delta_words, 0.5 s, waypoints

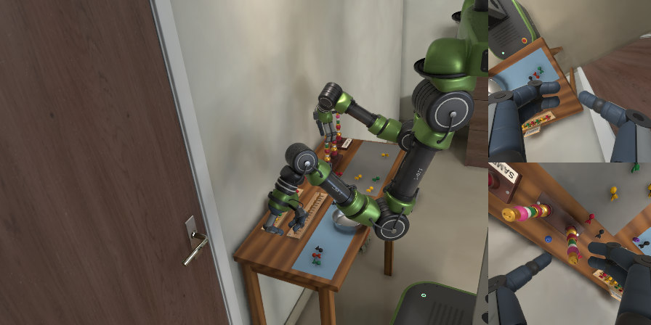R 212 923 1663, 0 100 0, 26 0 -97, 50, tips 0 -34 133, 12 33 135, -12 33 134. L 1 850 1005, 0 100 0, -89 0 -46, 24, tips 0 21 130, 12 -21 130, -12 -20 131. Base. Camera 1880, -8 51 86, 99 15 0

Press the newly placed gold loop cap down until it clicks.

R left 1 down 65 away 10 open 10t500495505i500504503m500505504 L close 1t500499499i500500500m500500499 B500500500
